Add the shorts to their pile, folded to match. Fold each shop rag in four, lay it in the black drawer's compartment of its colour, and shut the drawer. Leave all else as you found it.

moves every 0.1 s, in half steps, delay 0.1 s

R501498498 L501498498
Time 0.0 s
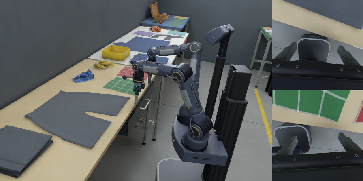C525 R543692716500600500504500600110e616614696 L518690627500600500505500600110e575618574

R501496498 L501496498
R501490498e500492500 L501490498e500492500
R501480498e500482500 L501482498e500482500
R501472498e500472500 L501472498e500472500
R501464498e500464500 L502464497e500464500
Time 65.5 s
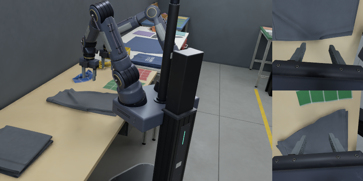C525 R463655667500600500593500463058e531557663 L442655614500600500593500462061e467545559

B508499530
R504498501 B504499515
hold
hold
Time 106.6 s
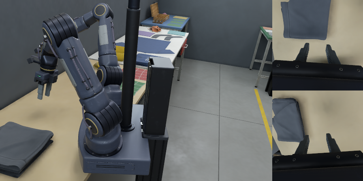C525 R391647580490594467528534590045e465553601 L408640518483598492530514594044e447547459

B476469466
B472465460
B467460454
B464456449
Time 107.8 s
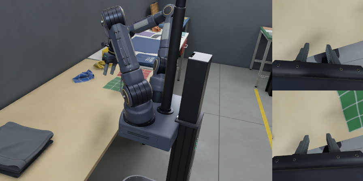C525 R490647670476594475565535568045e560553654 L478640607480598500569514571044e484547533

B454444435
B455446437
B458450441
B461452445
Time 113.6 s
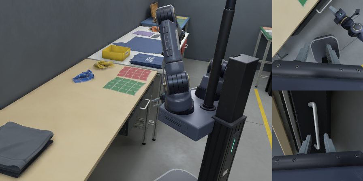C525 R553730696416547525545588487032e674671679 L563640651482598507591514539044e544547583

R489502501
R490502500
R490504500
R490504500
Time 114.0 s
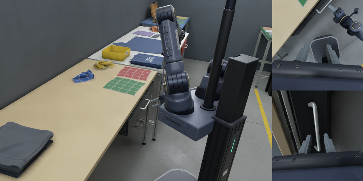C525 R550732696416547525545588487032e671672679 L563640651482598507591514539044e544547583

R489504501
R490504503
R490504503
R489502501
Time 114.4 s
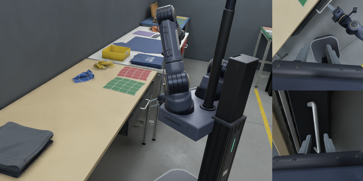C525 R548733697416547525545588487032e669674680 L563640651482598507591514539044e544547583

R489502501
R490504503
R490504503
R490502500
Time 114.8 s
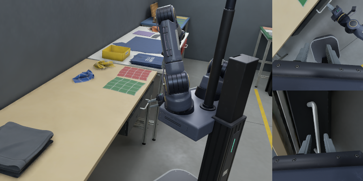C525 R546734698416547525545588487032e667674680 L563640651482598507591514539044e544547583

R490502500499498502500
R490504503
R490504503500500500500
R490504500
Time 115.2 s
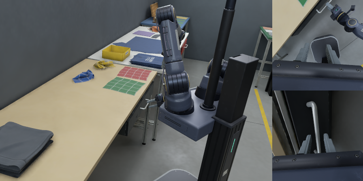C525 R544735699415547524545588486032e665675680 L563640651482598507591514539044e544547583

R490504500
R489504501
R489502501
R489502501
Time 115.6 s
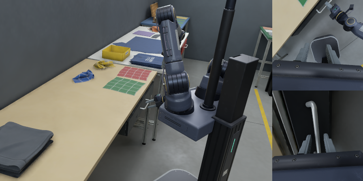C525 R542736699415547525545588486032e662676680 L563640651482598507591514539044e545547583

hold
R497500500
hold
hold
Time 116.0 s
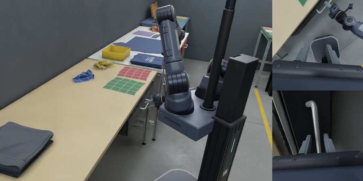C525 R540737699415547525545588486032e661676680 L563640651482598507591514539044e545547583

R500498497500500500468
hold
hold
hold
hold
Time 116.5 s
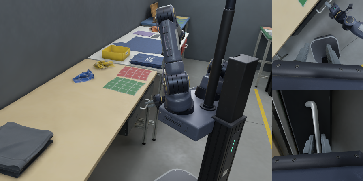C525 R540737699415547525545588486011e661676680 L563640651482598507591514539044e545547583

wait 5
R502498497
R508498496
R516498492
R526498490
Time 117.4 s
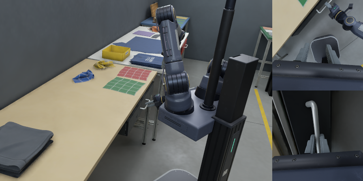C525 R541737699415547525545588487011e661676680 L563640651482598507591514539044e544547583

R533498488
R538498487
R540498485
R538498487
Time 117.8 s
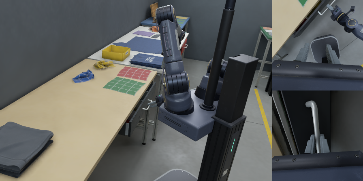C525 R546737698415547525545588487011e666677678 L563640651482598507591514539044e545547583

R536498487
R534498486
R534498486
R534498486
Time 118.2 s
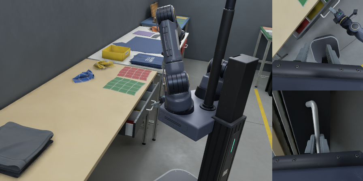C525 R553737696415547525545588487011e674676674 L563640651482598507591514539044e545547583

R536498487
R536498487
R536498487
R537498486
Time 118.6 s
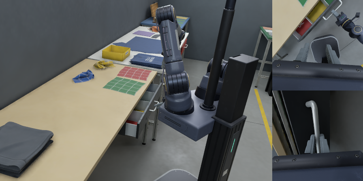C525 R559737694415547525545588487011e678676671 L563640651482598507591514539044e545547583

R534498486
R534498486
R534498486
R534498486
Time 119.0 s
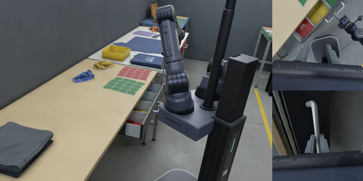C525 R565737692415547525545588487011e684675667 L563640651482598507591514539044e545547583

R534498486
R535498484
R537498486
R535498484
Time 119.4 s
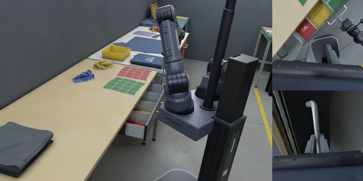C525 R572737690415547525545588487011e689674662 L563640651482598507591514539044e544547583

R535498484
R534498486
R535498484
R535498484
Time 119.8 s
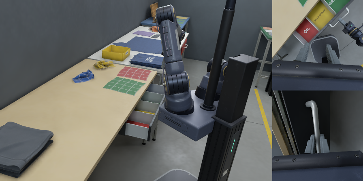C525 R579737688415547525545588487011e696673655 L563640651482598507591514539044e544547583

R534498486
R534498486
R534498486
R535498484
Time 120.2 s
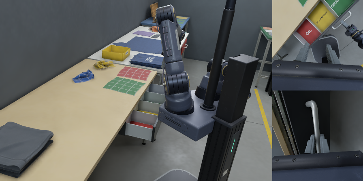C525 R584737687415547525545588487011e699672651 L563640651482598507591514539044e544547583

R535498484
R532498485
R528498487
R523498487
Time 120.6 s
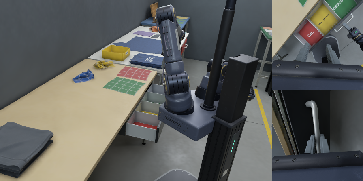C525 R590737685415547525545588487011e703671645 L563640651482598507591514539044e544547583

R517498491
hold
R506498492
hold
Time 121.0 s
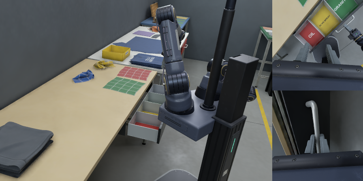C525 R593737684415547525545588487011e704670643 L563640651482598507591514539044e544547583

hold
hold
R500498497500500500500
hold
hold
hold
R500498497500500500520
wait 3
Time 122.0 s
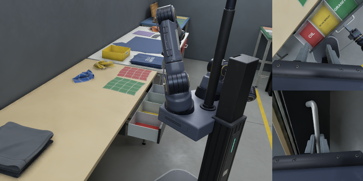C525 R593737684415547525545588487011e704670643 L563640651482598507591514539044e544547583

hold
hold
hold
hold
R519490492 L494500495500502500500
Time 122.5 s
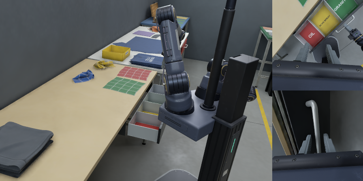C525 R593737684415547525545588487031e704670643 L563640651482598507591514539044e544547583

R537480486 L485502493500506500500
R546466483500500500503 L479504491498510499500
R546456483498500499504 L472506490498510499500
R530446485499492492500 L470506489498512499500
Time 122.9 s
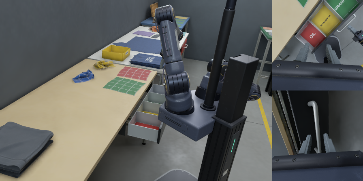C525 R601730681415547525545588486031e711662638 L559641650483598508593514534044e542547581

R513436487498484483507 L469506491498512499500
R496426492497480478500 L469506491498512499500
R488424493496480476500 L467506490498512499500
R482424491496480476500 L467506490498512499500
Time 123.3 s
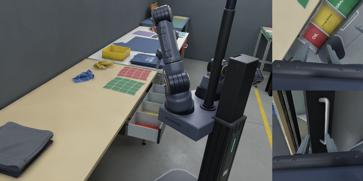C525 R602718680420557515557582490038e713643654 L553642648484598508595513527044e539547579

R481422492497478475503 L467506490498514499500
R477430494499476476500 L467506490498514499500
R474442495501476480500 L469506488498512499500
R468454495504474482500 L469506488498512499500
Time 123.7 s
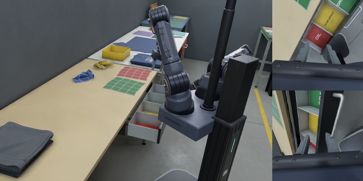C525 R598704679429571502571571499041e698611679 L547644647486599508598513517044e536547577

R465462496507474485500 L469506488498512499500
R461466495508472483500 L467506490498512499500
R461468495508472483500 L469506488498512499500
R461468497510472485500 L469506488498512499500
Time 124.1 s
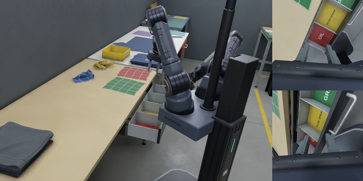C525 R590696678440580492578560518041e672586689 L539645645488599508599512508044e532548574

R462468496508474486500 L469506488498514499500
R462468496507474485500 L470506489500514500500
R461468497508472483500 L467506490500512500500
R462468496508472483500 L467506490498512499500
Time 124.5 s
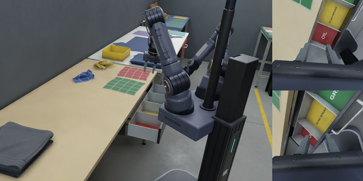C525 R582689678451586486578550536041e653573687 L533647643489599508599511498044e529549572

R461468497508472483500 L469506488498512499500
R464468497507474485500 L470506489497512500500
R464466497507474485500 L470506489497512500500
R464466497510472485500 L470506489498512499500
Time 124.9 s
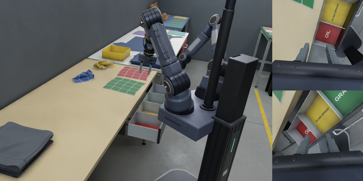C525 R575684677463591482575541551041e642566683 L527648642490599507599511490044e527549570

R463468499510472485500 L470506489498512499500
R463468499508472483500 L469506491498514499500
R464468500507474485503 L469506491498514499500
R463470499507472485500 L469506491498512499500
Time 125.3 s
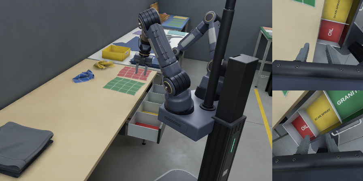C525 R568677678477596482568529568041e631561678 L521650640492599507598509481044e524551569

R464472497507472485500 L470504489498512499500
R464476494507472491500 L470506489498512499500
R465480490505470497500 L470506489498512499500
R466486488506468499500 L470506489498512499500
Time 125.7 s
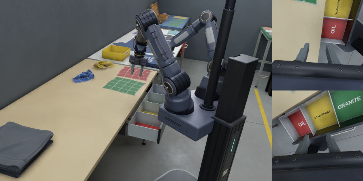C525 R560672677488598484555520581044e623560675 L514651638494600506596508472044e521552567

R464488487506468499500 L469506491497514500500
R464490487507468501500 L469506491499514502500
R464490487506470502500 L470506489500512500500
R464488487504470501500 L470506489498512499500
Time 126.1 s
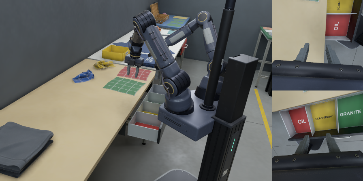C525 R551669675492599486532516593044e616562675 L507653636495600505592507462044e517554566

R466490486504470501500 L472506490498512499500
R464490487504468501500 L469506491498512499500
R464490487504468501500 L470506489498512499500
R466488488506468499500 L470506489498512499500
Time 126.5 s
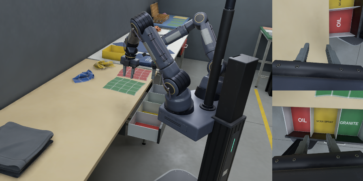C525 R545668672495599487513514598044e612564675 L501654635496600505589506455044e515555565

R464488487507468501500 L472506490497512500500
R464488487506468502500 L469504491497512500500
R464490487504468501500 L469504491498514499500
R465490490504468501500 L470506489498514499500
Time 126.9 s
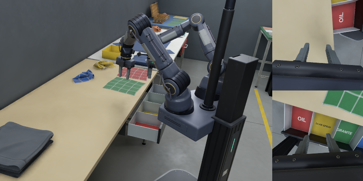C525 R536665670498599490487509599044e605566674 L494656633497600503584504446044e512558564

R464490487504470501500e472518500 L472506490498512499500
R464488487506468502500e473518499 L472506490498512499500
R466490488507468501500 L471506492500512500500
R465488490506468499500 L472506490497512500500
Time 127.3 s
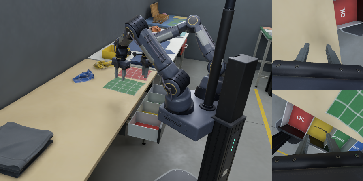C525 R528664668499600494465505594044e599570673 L487657631499600503579503439044e509561564

R464488487504470501500 L470506489497512500500
R465490490504470501500 L472506490498512499500
R466490488504470501500 L471504492498512499500
R467490490504472501500 L473504492498512499500
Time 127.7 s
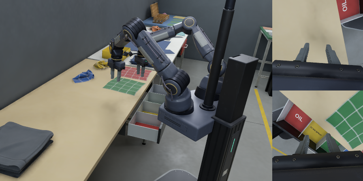C525 R521662666500600496448503585044e595572672 L482659629499600501574501433044e507563564

R472490490506474502500 L478504493500510500500
R478492493504478501500 L482504494500508500500
R484492495503484500500 L485502496500506500500
R492496497
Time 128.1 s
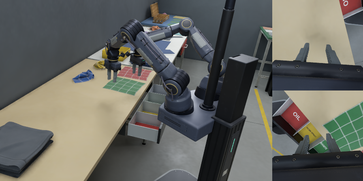C525 R515660664500600500433500575044e590574669 L477660628500600501569500428044e504565563

R500498497502498501500
hold
hold
hold
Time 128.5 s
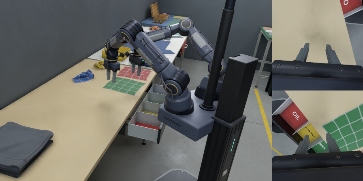C525 R515660664500600500432500573044e589575669 L476660628500600501569500427044e504565563

hold
R503500502
R505500504 L504498501
hold
L504498501
hold
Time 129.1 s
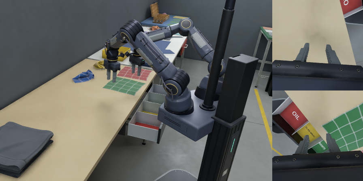C525 R515660664500600500432500573044e589575669 L476660628500600501569500427044e504565563

hold
B501498501
B503493504
B505486508
B508479512
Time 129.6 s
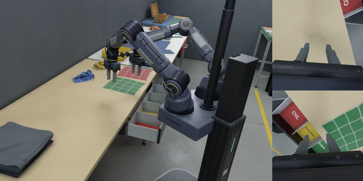C525 R515660665500600500431500573044e589575670 L476660628500600501569500428044e504565564

R504498501 B512471516
B515464520
B517458524
B520452528
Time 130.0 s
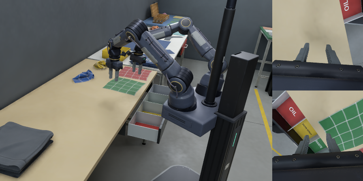C525 R516660674500600500427500569044e590575684 L480660636500600501573500432044e512565573

B522446531
B524441533
B526437536
B528436537
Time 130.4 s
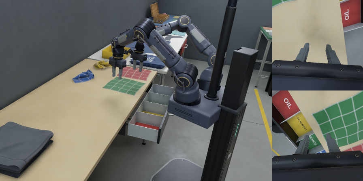C525 R518660688500600500421500562044e590575705 L485660647500600501579500439044e523565587

B529433538
B530431540
B529432539
B530430540
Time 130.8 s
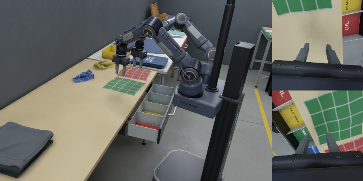C525 R517660703500600500416500554044e588575723 L489660658500600501585500447044e531565600

B529431539
B528435537
B527437537
B525441534
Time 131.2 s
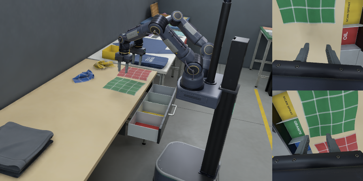C525 R515660722500600500410500543044e581575753 L492660674500600500591500458044e542565624

B523445532
B520450528
B518456525
B516461522
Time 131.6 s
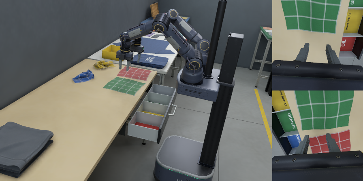C525 R512660734500600500406500535044e576574771 L494660684500600500594500466044e547565639

B513469518
B509476514
B506483510
B504491505
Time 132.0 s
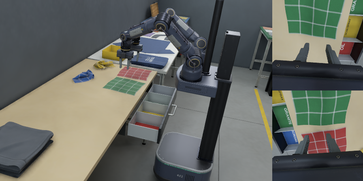C525 R510660740500600500405500531044e572574780 L494660690500600500595500470044e549565646

hold
hold
hold
hold
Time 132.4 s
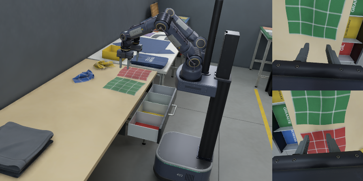C525 R510660740500600500405500531044e572574781 L494660690500600501595500470044e549565647

hold
R502518501 L499516502
R500538500 L497538500500502500500
R497560500500502500500 L494560498
